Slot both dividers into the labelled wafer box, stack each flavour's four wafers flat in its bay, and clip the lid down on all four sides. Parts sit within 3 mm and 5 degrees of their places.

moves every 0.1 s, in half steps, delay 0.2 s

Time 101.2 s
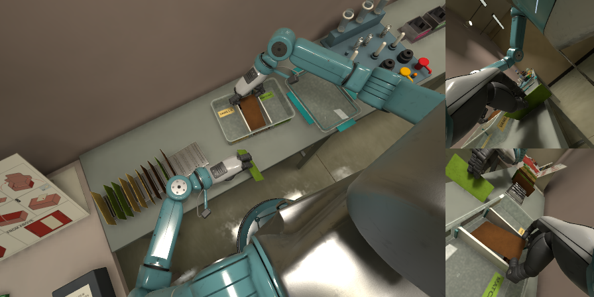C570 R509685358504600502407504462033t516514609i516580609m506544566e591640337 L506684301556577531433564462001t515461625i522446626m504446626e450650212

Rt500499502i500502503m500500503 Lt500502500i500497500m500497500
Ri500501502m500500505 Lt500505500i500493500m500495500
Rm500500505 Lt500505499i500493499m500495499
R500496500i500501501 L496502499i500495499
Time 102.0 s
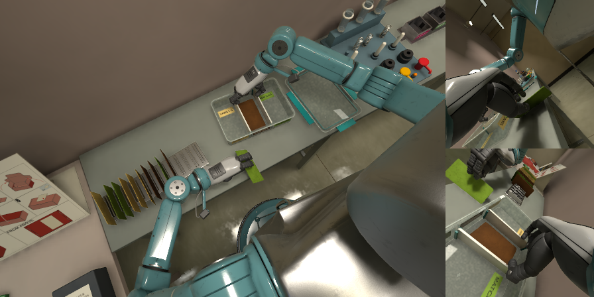C570 R509682358504600502408504462036t516512612i515582613m506544572e591640337 L505684300556577531433564462015t515468624i521438626m504438625e449650211

R488480430499496502500 L474456485
R486496411499494502500m500500501 L461448488496500505500
R485502402499492502500 L438452495492500514500
R483504401496494502500 L418466505487500523500
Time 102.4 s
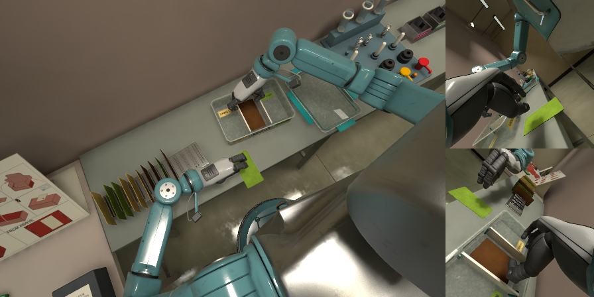C570 R507677344503600502409503460036t516512612i515582613m506544574e592642335 L499676298555578530432562461015t515468624i521438626m504438625e444643208

R483504401496494502500 L409484510482500529500
R486506403499494502500 L406496513483500532500
R487514409499494502500 L406502513481500534500
R488528425499494502500 L406502513481498534500
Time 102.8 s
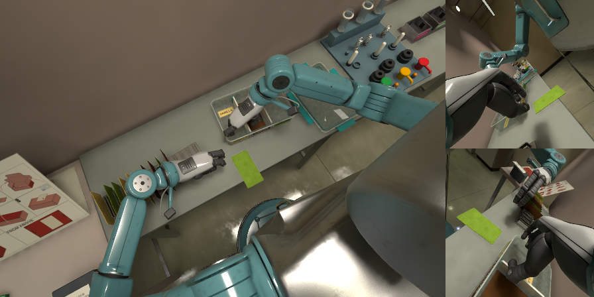C570 R504678323501600501411502455036t516512612i515582613m506544574e591648329 L479672299538590521422543455015t515468624i521438626m504438625e434632211

R493548454 L407502516481498534500
R498554480 L409502516481500534500
R499542494 L416502513483500532500
R500526500 L431508510485500526500
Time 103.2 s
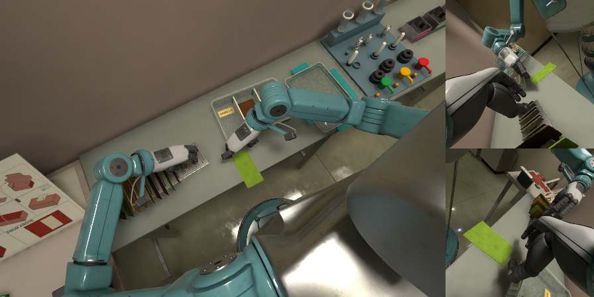C570 R502686312501600500412501453036t516512612i515582613m506544574e591653324 L459673301514599508414516451015t515468624i521438626m504438625e429626218

L458516505491500515500
L482516504497500508500
L496510502
hold
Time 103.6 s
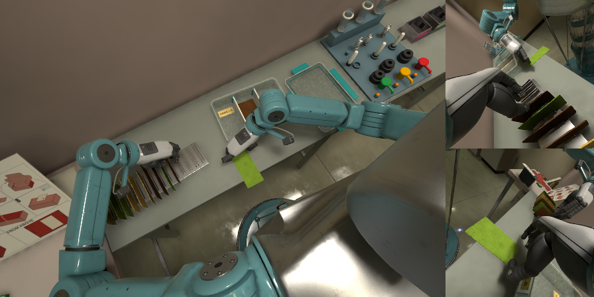C570 R502689312501600500412501453036t516512612i515582613m506544574e591653323 L448675303502600500413502450015t515468624i521438626m504438625e428626223

L500500500
hold
R500504500 L500502500
R502510501 L503510502499498502500
R502518501500502500500 L505516504
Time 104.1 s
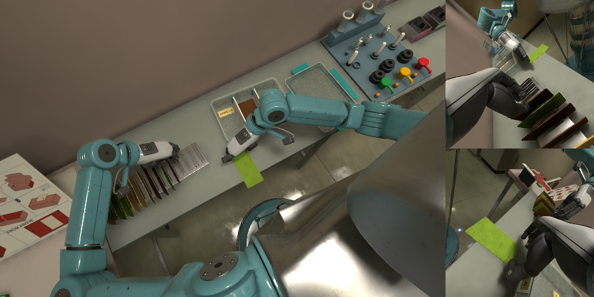C570 R502690312501600500412501453036t516512612i515582613m506544574e591653323 L448676303501600500413501450015t515468624i521438626m504438625e428626223

R500524503500504500500 L503520502
R500526503 L498520499
R502522501 L495514496
R500514500 L497506498502500501500
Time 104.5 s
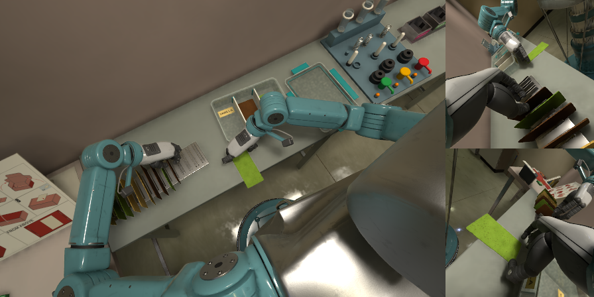C570 R502694312501600500411501455036t516512612i515582613m506544574e592655322 L448680303500600500414500449015t515468624i521438626m504438625e429628224

L498502499
R502506501500500500500
hold
Rt499500500
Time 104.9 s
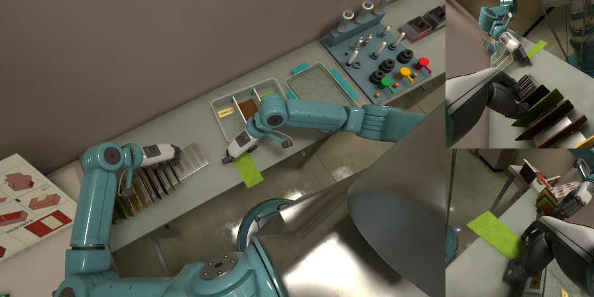C570 R502695312500600500411500455036t516512612i515582612m506544574e592655321 L448680303500600501414500449015t515468624i521438626m504438625e429628223

Rt499500499i500499499 Li500502499
R501506498t501505495i501495495 Lt500496500i500507499m500505500
Rt501505495
R501504498i501495497 Lt500496500m500505500
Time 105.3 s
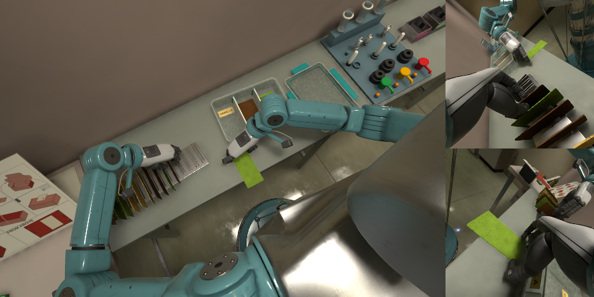C570 R502696312500600500411500455034t515513610i516580611m506544574e593655321 L448681303500600500414500449013t515467624i521440625m504439625e429628223

Rt499500502i500498501 Lt500496500i500504500m500505500
Rt498501502i500495500m500500497 Lt500496500i500504500m500505500
Lt500496500i500504500m500505500
R503494502t500503499i501495498m500500497 L500492500t500499500i500501500m500502500
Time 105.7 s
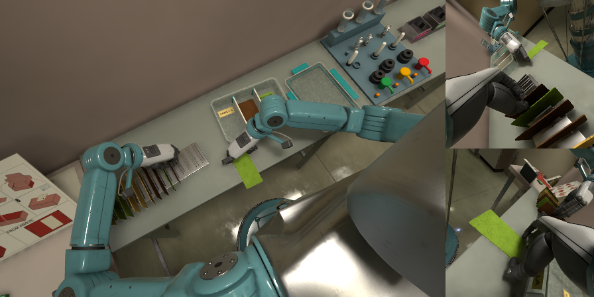C570 R502696312500600500411500455033t516514609i516580609m506544573e593655321 L448680303500600500414500449002t515462624i522446625m504446625e429628223

R505484506i501496498m500500497 L500482500t501497499i499502499m500500499
R507464513t500504499m500500497 L511472499501500496500
R512442520m500500497 L526466495505500491500t500495498i499503499m500502499e493482487
R516424525 L547474491511500483500t500495499
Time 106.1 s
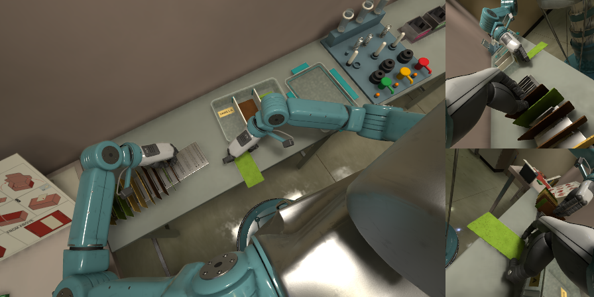C570 R503692313500600500411500455033t516514609i516579609m506544569e593654322 L449677303501600501414501449000t515462624i521447625m504447625e429627223

R518416529m500500497 L570490488515502474500t500496499
R520412530 L581500487517502468500
R518412532 L584504487519502466500
R522418537 L587506486519502466500
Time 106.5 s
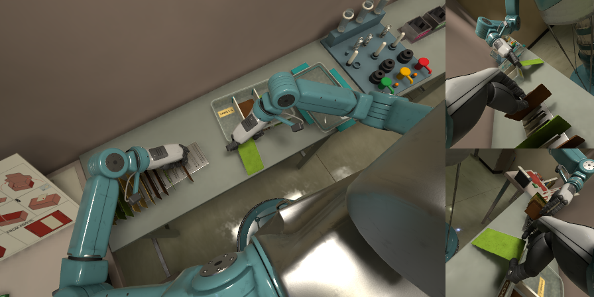C570 R507675319500600500411500455033t515514609i516579608m506544566e594649329 L463674301518598510415521451000t515462624i521447625m504447625e429626217

R529426548500502500500 L587506486517504468500
R539444561500504497500 L585506485517502468500
R548468575500506497500 L585508485517502468500
R552486583500506497500 L578514487518502471500
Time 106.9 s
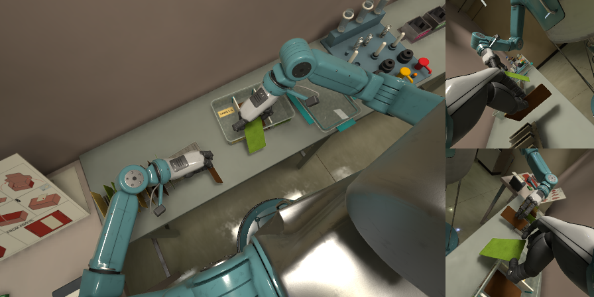C570 R513660329501600500410501456033t515514609i516579608m506544565e597642337 L482675298541589522423546457000t515462624i521447625m504447625e435633210

R554498587502506497500 L566526490514502475500
R552502583502506497500 L542532495508502483500
R547502577500506497500 L520532498
R537502559501504498500 L506522499501500498500
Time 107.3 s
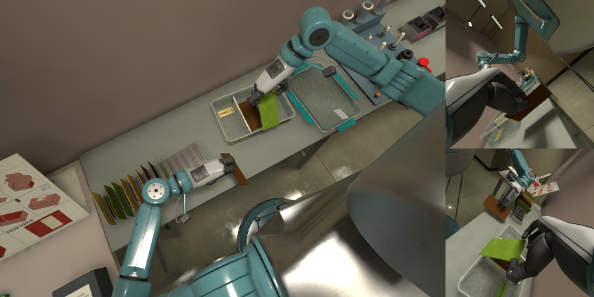C570 R524658347502600501408503460033t515514609i516579608m506544565e606638341 L496679296556577530432564464000t515462624i521447625m504447625e445644207

R523502538501504498500 L500510500
R512502520 L498502499
hold
hold
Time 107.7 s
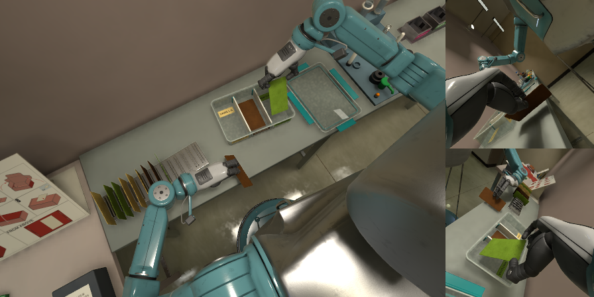C570 R530658357503600501407503463033t515514609i516579608m506544565e610636342 L497682296557576531433564464000t515462624i521447625m504447625e446646207

R500500500
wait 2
R502532494501498498500 L502504501500502500500
R504562488501496498500 L503510502500504500500
R507568485 L502512504500506500500
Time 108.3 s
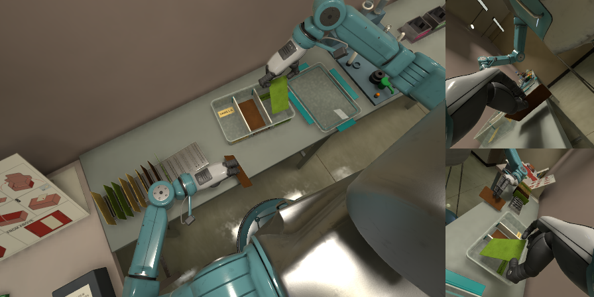C570 R530661356504600501408504462033t515514609i516579608m506544565e610637341 L497682296557577530432564464000t515462624i521447625m504447625e446646207

R504552488 L503510502
R497534508 L502506501502502501500
R488522531
R481518544
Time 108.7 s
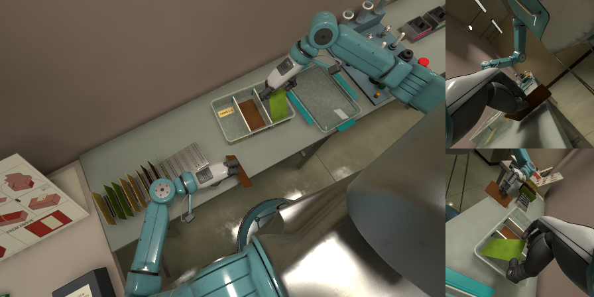C570 R531672355504600502408505461033t515514609i516579608m506544565e612641338 L498684297557577529431564467000t515462624i521447625m504447625e447647209

R479520547
R483524538
R490530525
R497532510 Lt499496499i500503499m501501500
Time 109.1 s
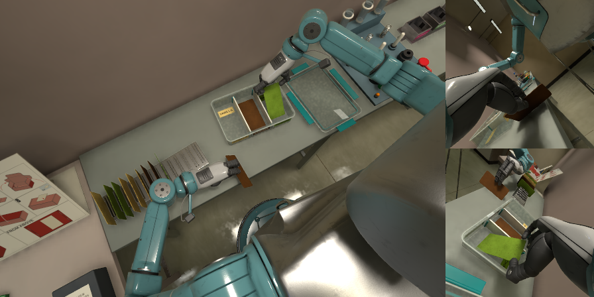C570 R527677364504600501408504461033t515514609i516579608m506544565e606639340 L497684297557577529431564467000t515462624i521447625m504447625e447647209

R500528500
R502520494
R501512496
R501506498
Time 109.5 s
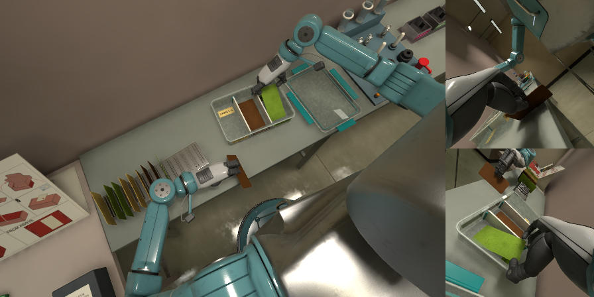C570 R527682365504600501408504461033t515514609i516579608m506544565e605641338 L497684297557577529431564467000t514462624i521447625m504447626e447647209

hold
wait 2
Rt500502499i500498500 Lt500498500i500501500m500501500
Rt501500500i500499500 L498502499t500499500i500501500m500501500
Rt500499502i500501502 Lt500501500i500499500m500499500
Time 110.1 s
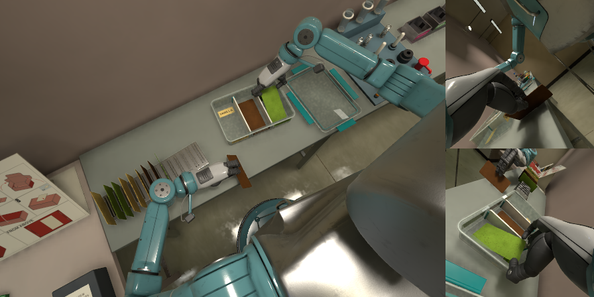C570 R527683365504600502408504461033t515514609i516579608m506544565e605641338 L497684297557577529431564467000t514462625i521447625m504447626e447647209

Rt499498503i499502503 Lt500502500i500498500m500498500
Rt499498503i499503504m500500501 Lt500502500i500497500m500497500
Rt500499501m500500504 Lt500503500i500497500m500496500
Rt499500500m500500505 Lt500505500i500493500m500493500
